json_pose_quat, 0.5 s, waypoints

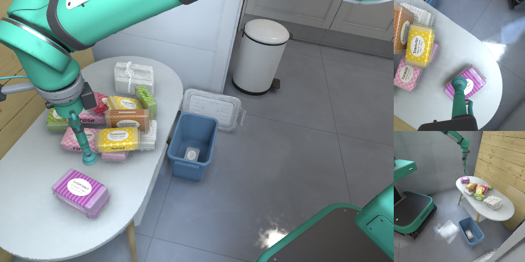R 586 488 540, 7 -7 -100, -100 1 -7, 40. Camera 173 543 1051, 53 -44 -72, -54 -83 11
{"arm": {"position": [0.586, 0.488, 0.540], "rotation": [0.001, 0.701, -0.712, 0.047], "gripper": 0.040}}

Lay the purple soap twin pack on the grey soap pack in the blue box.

{"arm": {"position": [0.592, 0.497, 0.530], "rotation": [-0.001, 0.710, -0.702, 0.053]}}
